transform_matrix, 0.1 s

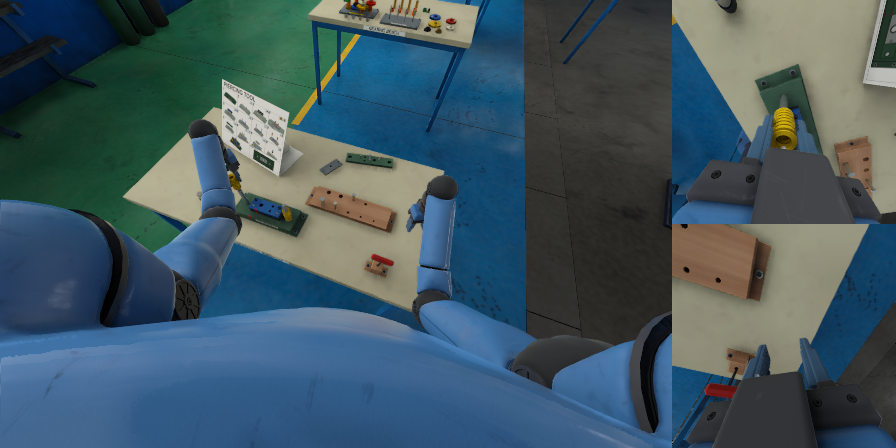R 510 -216 155, 0 0 -100, 28 -96 0, 44. L 583 496 185, -1 0 -100, 74 -67 0, 31. Base. Camera 95 11 875, 46 8 -88, 16 -99 0
right matrix: 0.960 0.280 -0.002 0.510 0.280 -0.960 0.001 -0.216 -0.001 -0.002 -1.000 0.155; gripper: 0.044
left matrix: 0.670 0.742 -0.005 0.583 0.742 -0.670 0.001 0.496 -0.003 -0.004 -1.000 0.185; gripper: 0.031
base: 0.000 0.000 0.000

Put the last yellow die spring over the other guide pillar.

right matrix: 0.960 0.280 -0.001 0.510 0.280 -0.960 0.002 -0.216 -0.001 -0.002 -1.000 0.155
left matrix: 0.671 0.742 -0.004 0.578 0.742 -0.671 0.001 0.492 -0.002 -0.004 -1.000 0.175; gripper: 0.025
